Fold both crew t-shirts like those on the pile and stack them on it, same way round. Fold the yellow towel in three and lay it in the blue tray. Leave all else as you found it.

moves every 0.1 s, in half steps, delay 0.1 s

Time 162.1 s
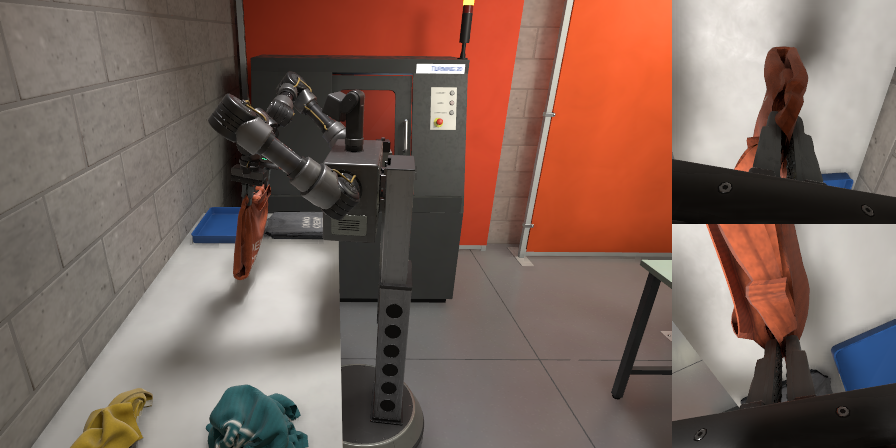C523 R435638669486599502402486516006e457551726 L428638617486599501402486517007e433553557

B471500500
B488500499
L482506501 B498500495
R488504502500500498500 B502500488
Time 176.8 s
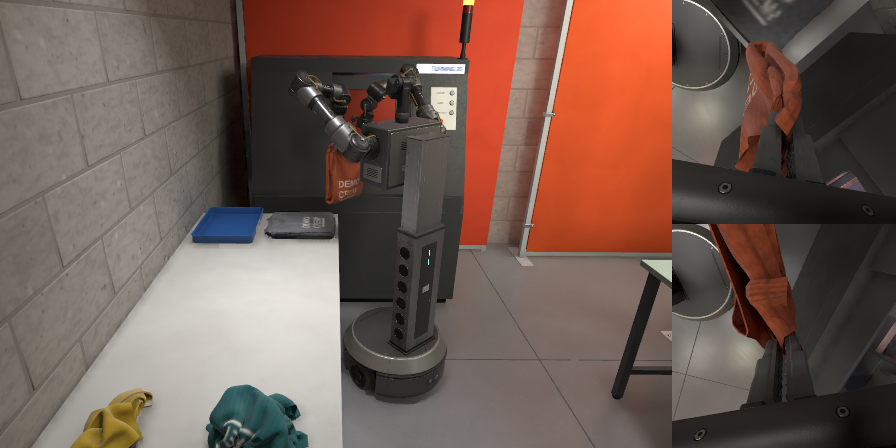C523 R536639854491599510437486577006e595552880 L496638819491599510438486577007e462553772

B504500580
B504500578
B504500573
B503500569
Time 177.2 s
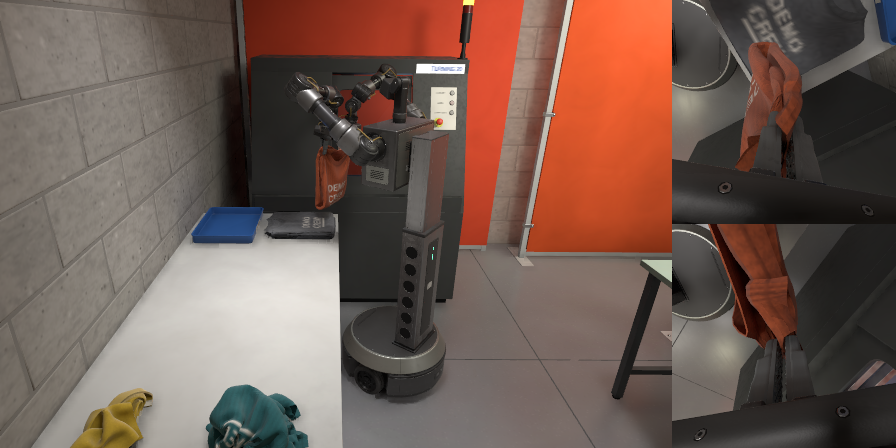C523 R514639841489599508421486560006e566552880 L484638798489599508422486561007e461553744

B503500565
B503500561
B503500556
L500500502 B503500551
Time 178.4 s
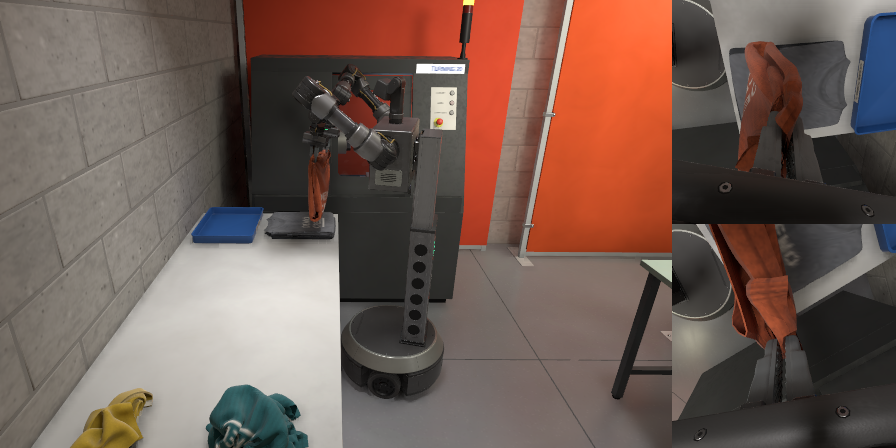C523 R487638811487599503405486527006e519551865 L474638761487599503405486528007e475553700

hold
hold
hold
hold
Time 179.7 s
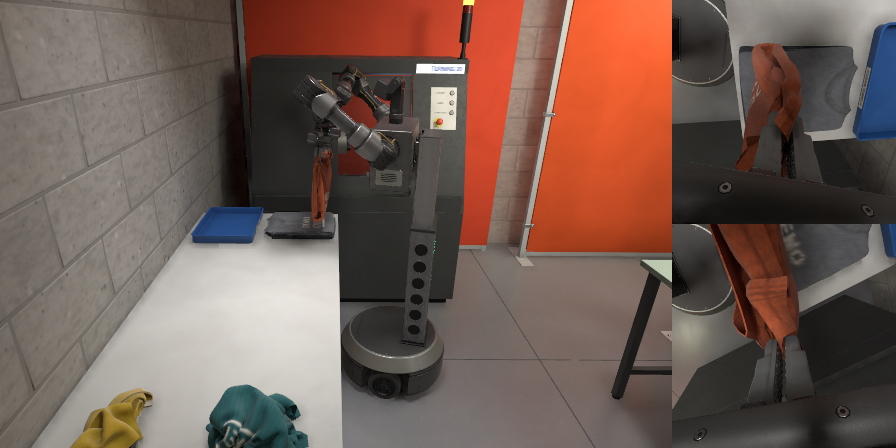C523 R490639813488599502403488520005e519552868 L481639761488599502403488520007e476553702

R523516512499480494500 L554520506501480494500
R522522510499482494490 L548524505501482494500
R522532508501486494500 L546534506501486494500
R523544506501488496500 L544544506501488494500
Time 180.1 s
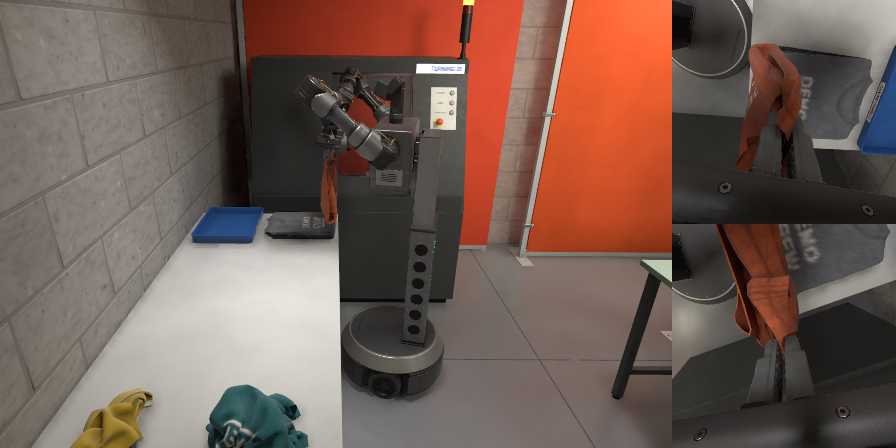C523 R495642816491600500401491508005e520554872 L491642763491600500401491508007e475553707

R521554504501490496500 L538552505501490494500e487524539
R515554503499492496500 L525554505501492496500
R503552504501494496500 L509550502499494496500
R490546502501496496500 L494546501499496496500
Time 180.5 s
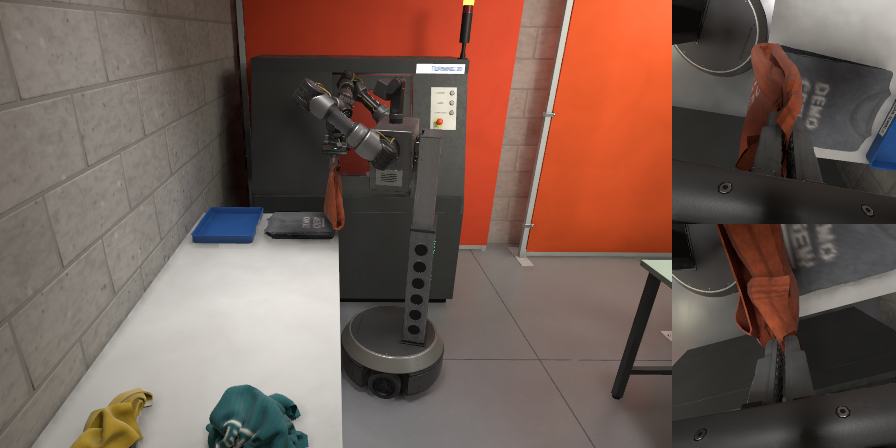C523 R498652816494600500400494501005e515560873 L498652764494600500400494501007e473557715

R473542499501498496500e472530491 L473542499501498496500
R459540498499500496500e472532491 L461540497501500496500
R449540499499500496500e472534491 L449538497501500496500
R445538500499500496500 L445538498499500496500
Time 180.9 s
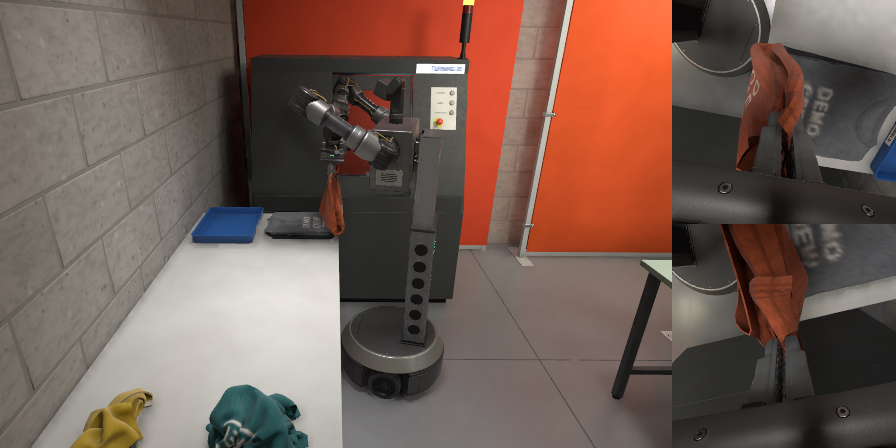C523 R494660817497600500400497500005e510566872 L495660764497600500400497500007e468565716

R447538500 L445540500499500496500
R449540499500500498500 L449540499
R453540501 L453540499
R455540500 L457540498
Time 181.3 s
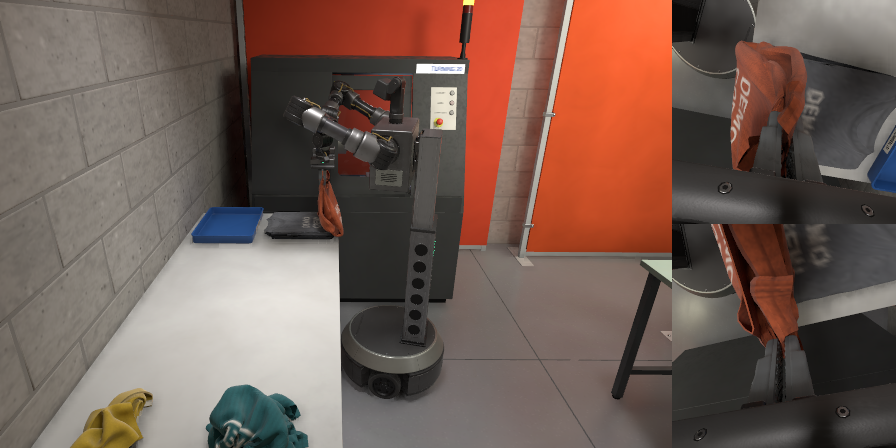C523 R484668817500600500400500500005e504573869 L484668764500600500400500500007e463574712

R457540500 L457540498
R457540500 L457540500
R457540498 L457540500
R457540498 L457542500
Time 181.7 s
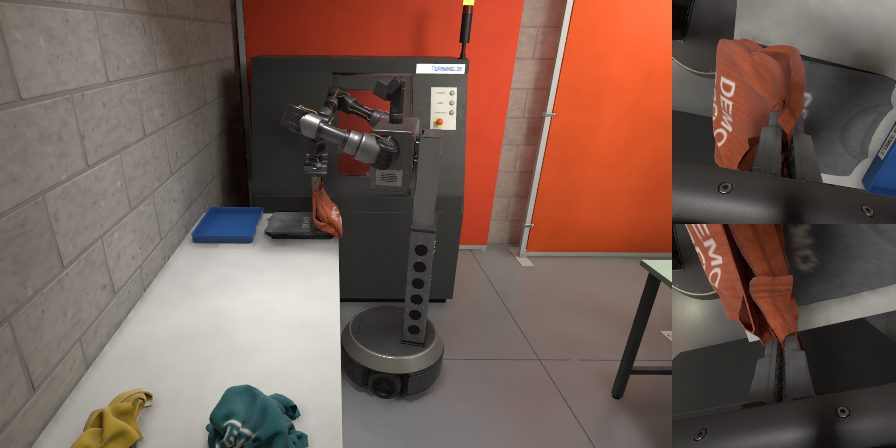C523 R476676817500600500400500500005e500580867 L476676764500600500400500500007e459581711

R457542500 L457540500e488530492
R457540500 L457540500e491526498
R457542500 L457540500
R457540500 L457542500502500498500
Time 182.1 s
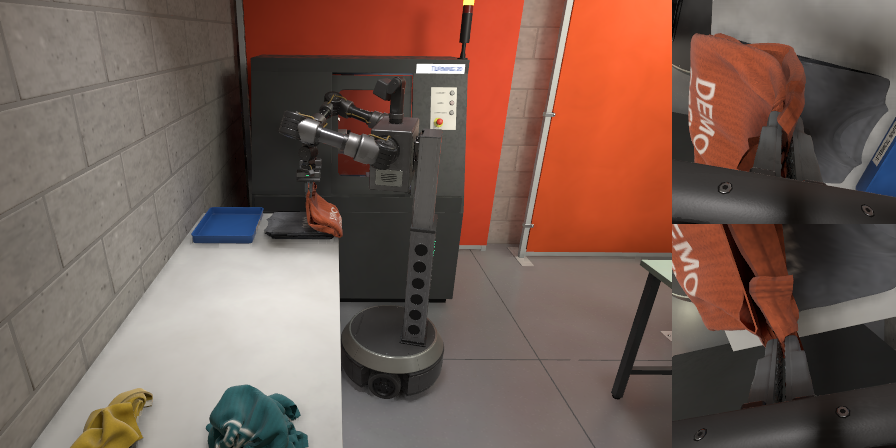C523 R467684817500600500400500500005e496587864 L468683764500600500400500500007e457587710

R457542500500500498500 L457542500
R457540500 L457542498
R459542498 L457540500500498498500
R459540500502498500500 L459540500
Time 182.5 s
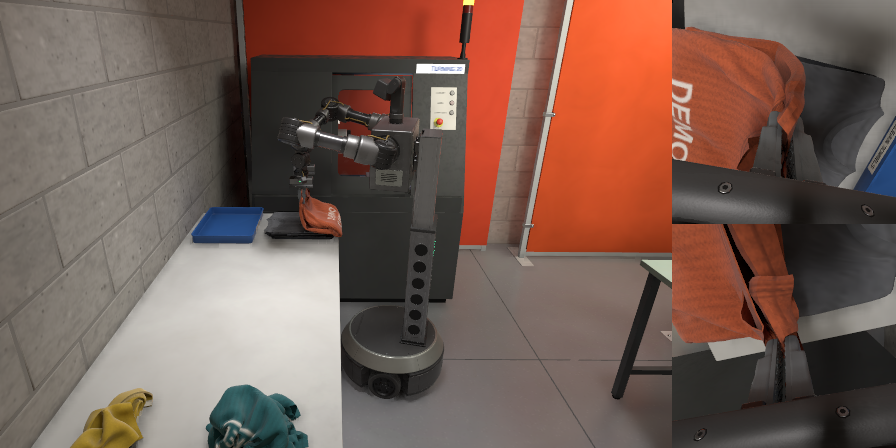C523 R458692817501600500400501500005e492595858 L458693764501600500400501500007e455595710

R459542500502498498500 L460540501
R457540500 L459542500
R457542500 L457542498500500498500
R457542500500500500500 L457542500
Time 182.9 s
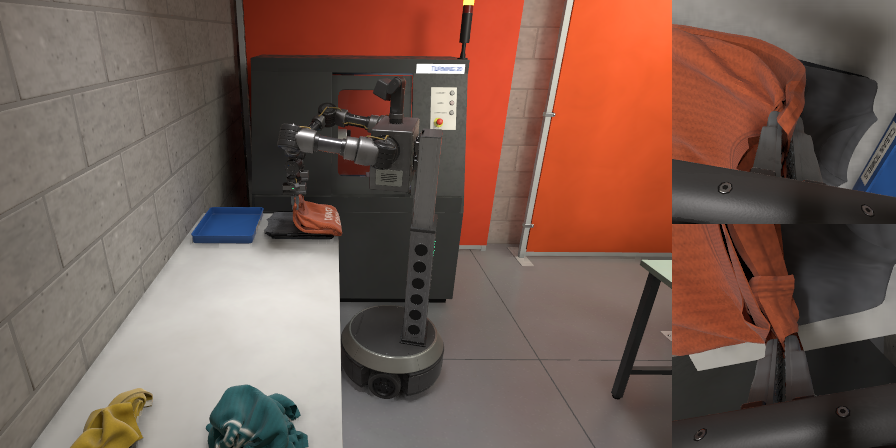C523 R451700817503600500400503499005e489600853 L451700764502600500400502499007e454600711

R459542500500500498500 L459542500502500498500
R459542500 L459542500
R459542500 L459542500e499524514
R457542500500500500500 L459542500500500498500e500524522
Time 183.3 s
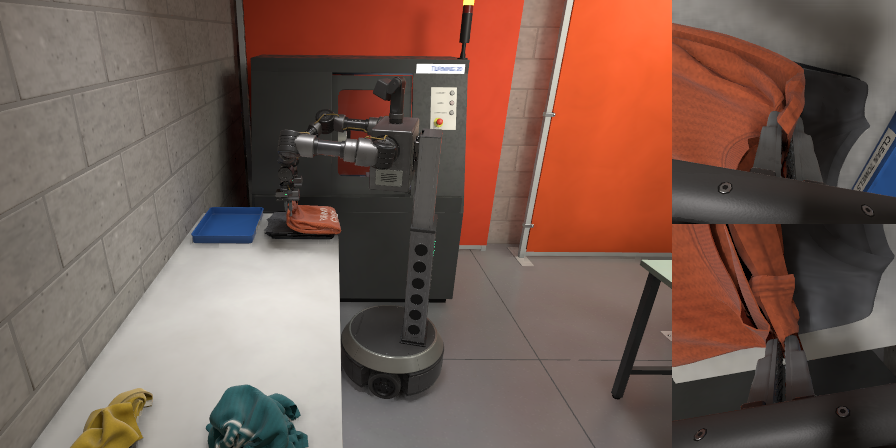C523 R443708816504600500400504500005e486608846 L443708764504600500400504500007e454607712

R459544500 L459542500
R460544501502500498500 L461544499
R461542499 L459540500500498500500
R465538498 L463538499
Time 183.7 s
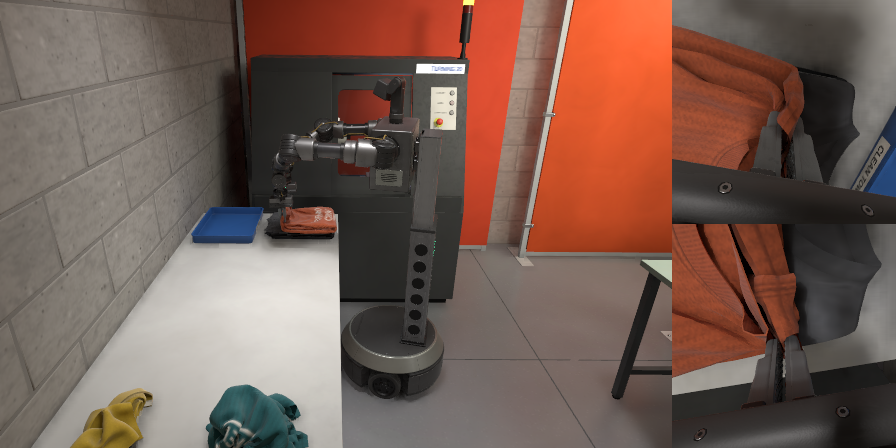C523 R435716817505600500400505500005e485617835 L436716764505600500400505500007e454612717

R471532499 L469530500
R476524500 L477524498
L486518501
R488514500
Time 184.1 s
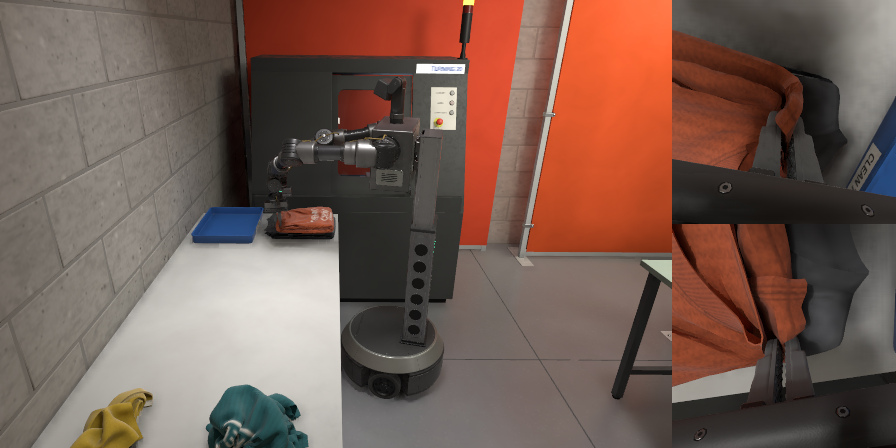C523 R430721816506600500400506500005e486628823 L430721764506600500400506499007e455617721

L492514500
R492512501
hold
hold
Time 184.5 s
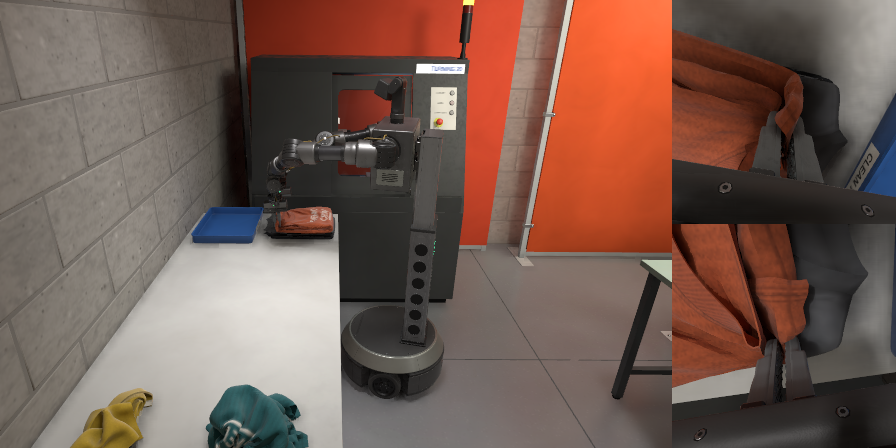C523 R430721816506600501400506500005e486629821 L430721764506600500400506499007e455618721

R492502501499500504500 L493502497501500504500
R494490499499500506500 L493492495499500506500
R494480499499500506500 L493484495499500506500
R496474499499498506500 L497478496499500506500
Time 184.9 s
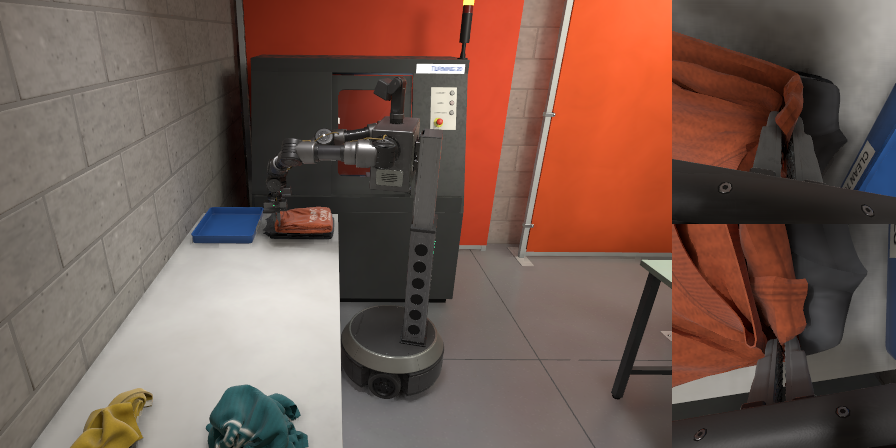C523 R429720816503600500400503500005e486627824 L429720763504600500400504500007e455617720

R500470498499498506500 L501470496500500508500
R502470498499500506500e500472533 L503470495
R502480498499500504500e500486522 L502480498501500504500
hold
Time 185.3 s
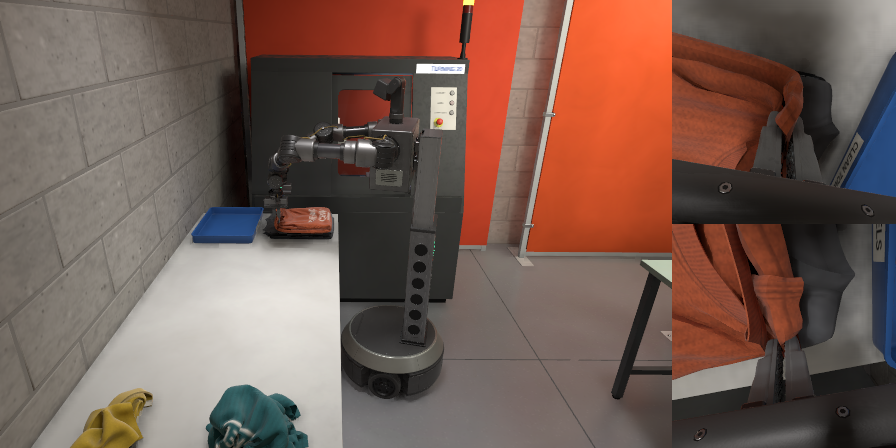C523 R429715816499600500400499499005e485620831 L429715763500600500400500500007e454613717

hold
R500500500
hold
hold
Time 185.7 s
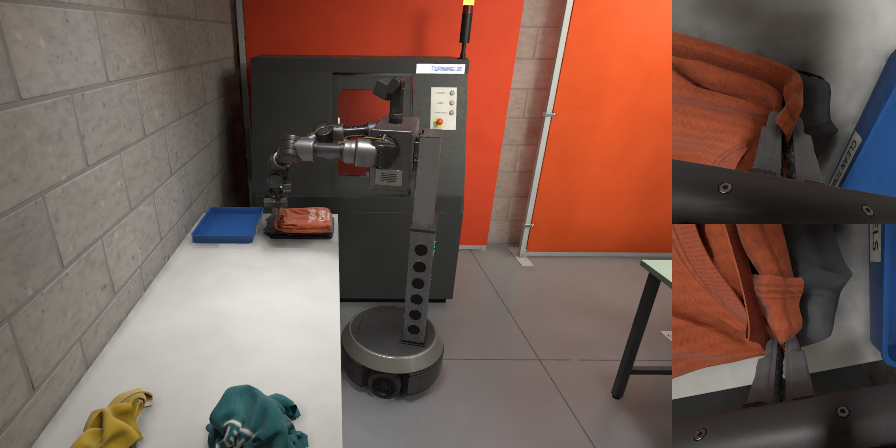C523 R429715816499600500400499499005e485620832 L429715763500600500400500500007e454612716

hold
hold
B504500500
B514500500
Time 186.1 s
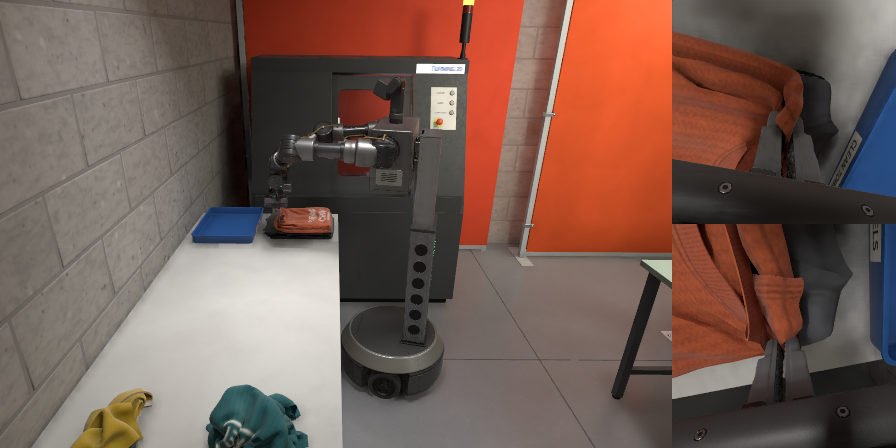C523 R429714816499600500400499499005e485619832 L429715763500600500400500500007e454612716

B525500500
B528500501
B520500501
hold
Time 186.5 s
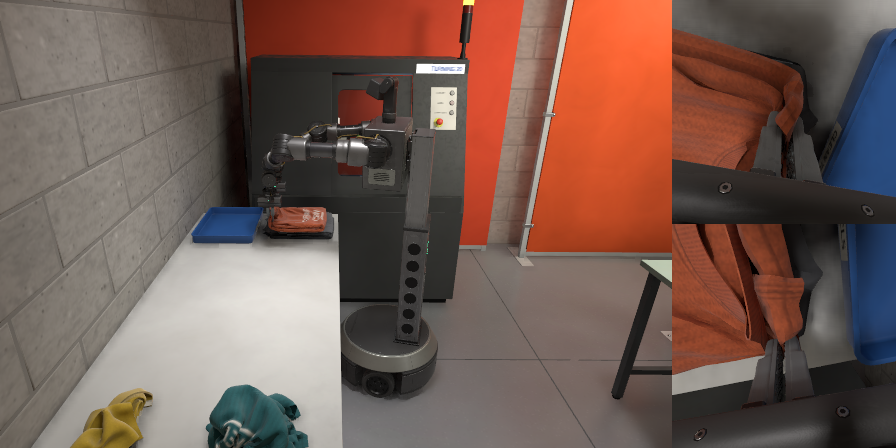C523 R419715818499600499400499499005e477619834 L420715765500600500400500500007e446612718

hold
hold
hold
hold
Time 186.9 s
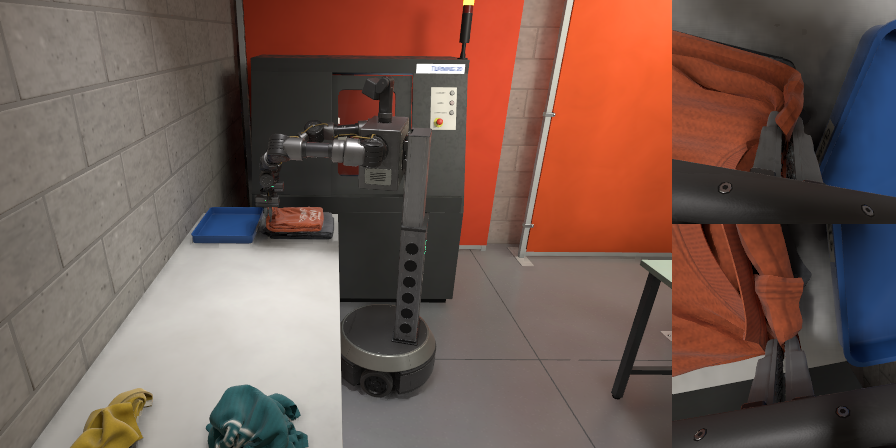C523 R419714818499600500400499499005e475618836 L420715765499600500400499500007e444611718

hold
L488510502
hold
hold
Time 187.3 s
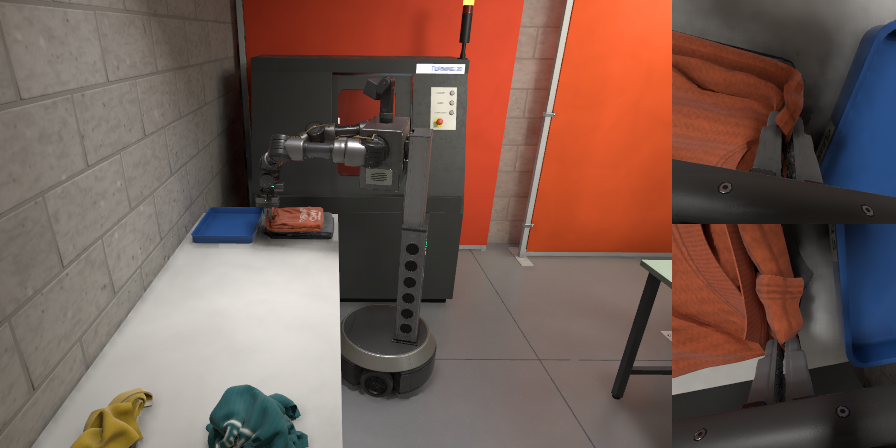C523 R418715818500600499400500499005e475620835 L418716765500600500400500500007e444612719

hold
hold
hold
hold
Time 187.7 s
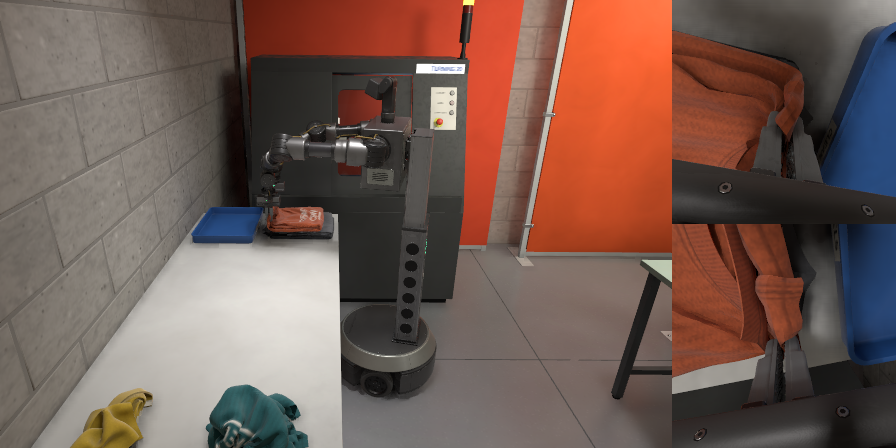C523 R419714818499600500400499499005e475619835 L419715765499600500400499500007e444612719

hold
hold
hold
hold
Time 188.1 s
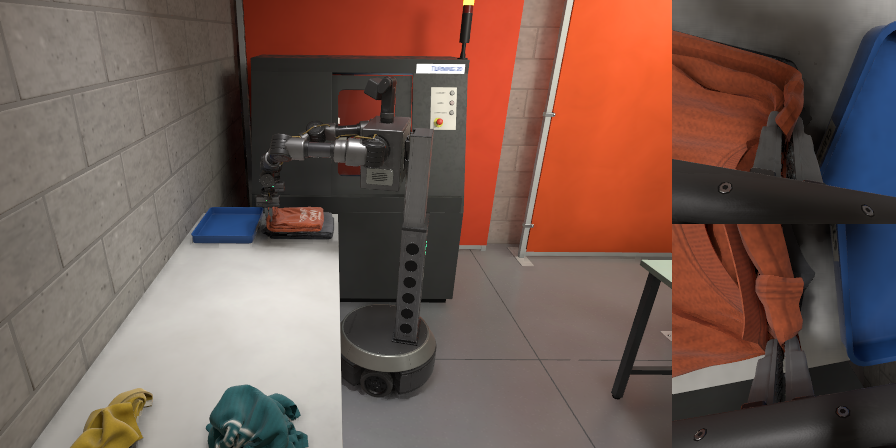C523 R419714818499600500400499499005e475619835 L419715765500600500400500500007e444612719

R500504500 L498502500
R500514500501500494500 L500510498499500496500
R500524500500500490500 L500520498500500492500
R500532498502502487500 L500526498500500490500
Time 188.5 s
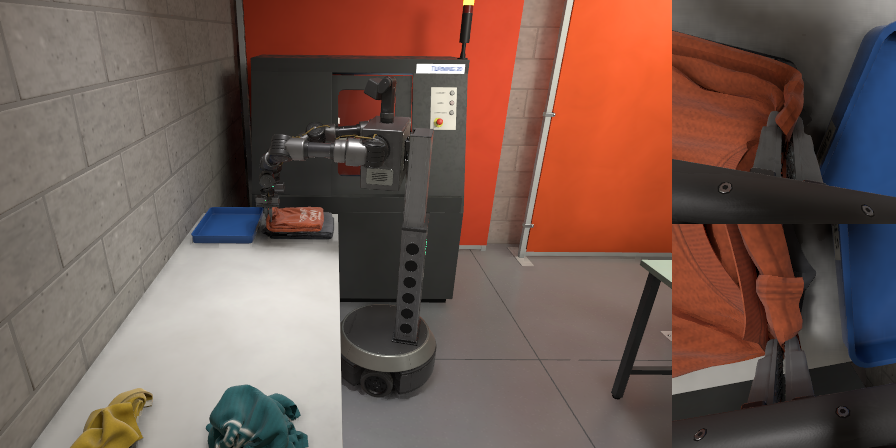C523 R419716818501600500400501499005e475621833 L419716765501600500400501500007e444612719

R499528496502500489500 L497526496500500490500
R499516494 L500518498
R500506498 L502510498499500496500
hold
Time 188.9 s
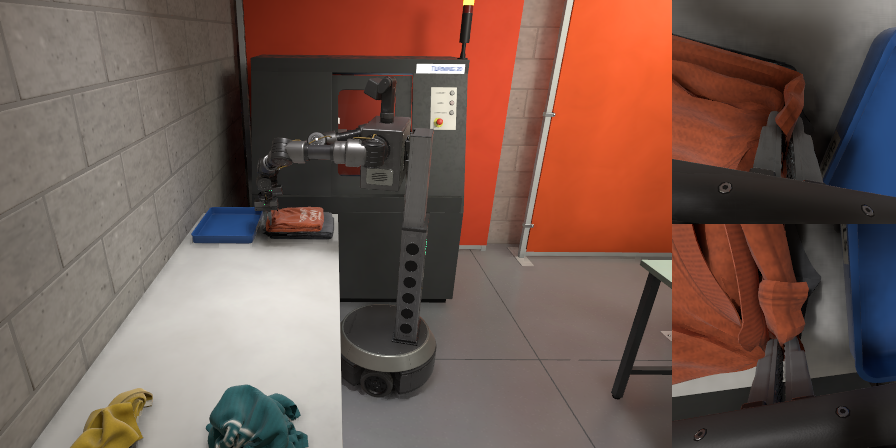C523 R418720817507600500400507499005e477630821 L419720765506600500400506500007e445617721

hold
hold
L502502500
hold
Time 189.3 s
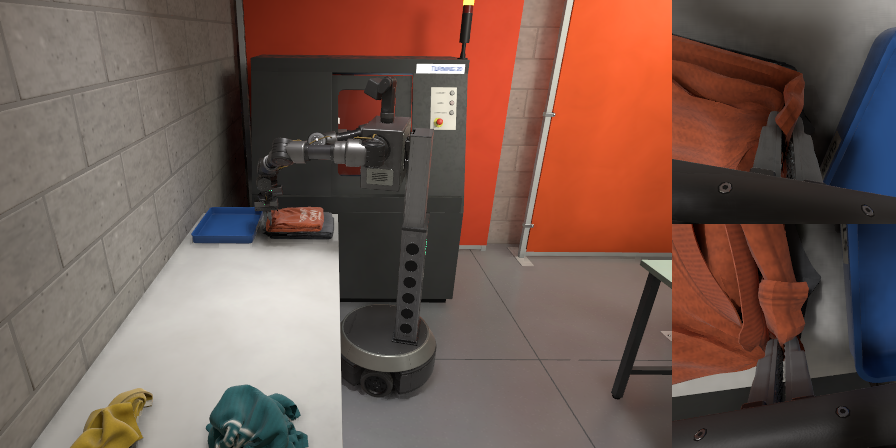C523 R418720817507600500400507499005e477631821 L419720765507600500400507500007e445617722

hold
hold
R500500500498500502525 L500498500500500502523
R498496500499502504500 L496494501499500504500
R492492501500502508500 L490490500500500508500
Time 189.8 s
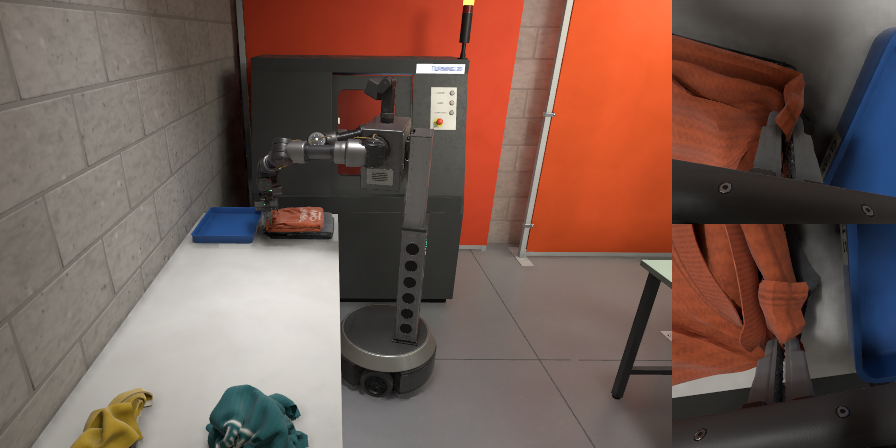C523 R418720817506600500400506499005e477630821 L419720765506600500400506500008e445617721

R484490501500500512500 L484488501498500511500
R478488500501500514500 L478486500501500514500
R473488499499500514500 L473488499501500514500
R473486499499500514500 L473488499501500514500
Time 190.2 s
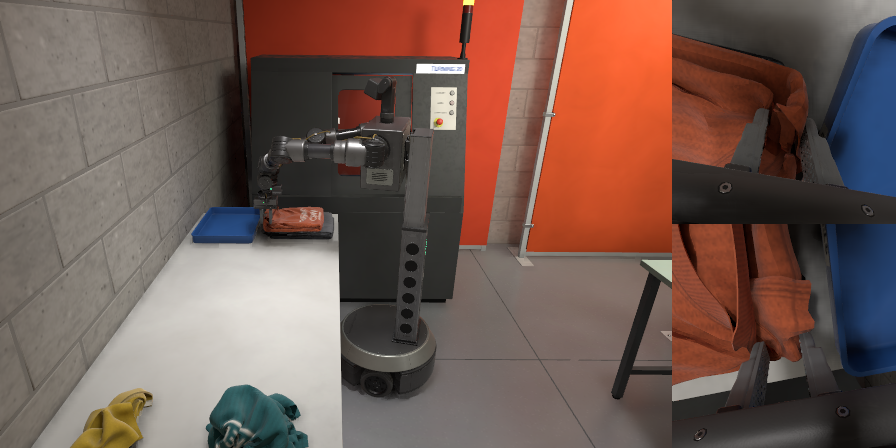C523 R415718817498600500400498500030e476627826 L415717765498600500400498500030e445615721

R476484500500500512500 L477486498500500512500
R482480499500500510500 L482482499500500510500
R486478501500500508500 L486478501500500508500
R488476500500500508500 L488476500499500506500
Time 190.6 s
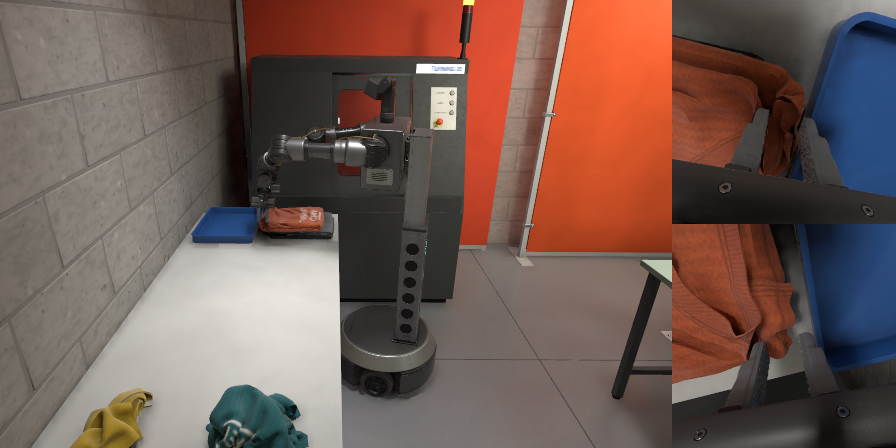C523 R411715817491600500400491500030e475624829 L411715764491600500400491500030e444613720

R490476500 L490476500499500506500
R492480501501500504500 L494480499
R496486499501500504500 L496484501501500504500
R498492498
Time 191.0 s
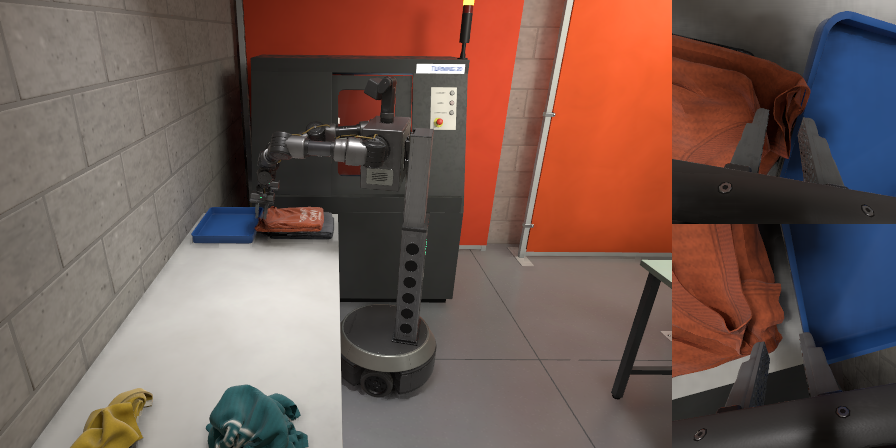C523 R409711817487599500401487500030e475620832 L409711764487599500401487500030e444610719

R500496500
hold
hold
hold
